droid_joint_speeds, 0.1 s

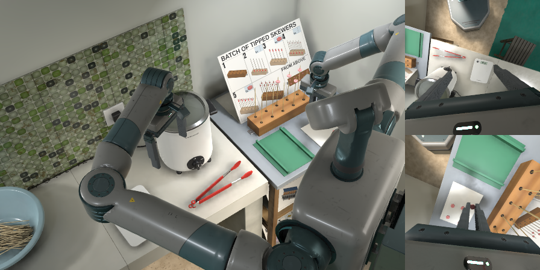R joints 5 93 -44 99 86 -51 108, 360 -665 93, 0 0 -100, 99 -15 0, 15. L joints 97 11 -84 92 -82 97 -98, 577 -38 411, 0 0 -100, 0 100 0, 128. Torso joints 813. Base. Camera -92 690 1518, 41 -54 -74, -85 -53 -8

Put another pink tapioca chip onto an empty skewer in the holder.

[0.27, 0.02, 0.39, 0.03, 0.12, -0.69, -0.48, 0.92, 0.00, 0.00, 0.00, 0.00, 0.00, 0.00, 0.00, 0.00, 0.000, 0.000, 0.000, 0.00]
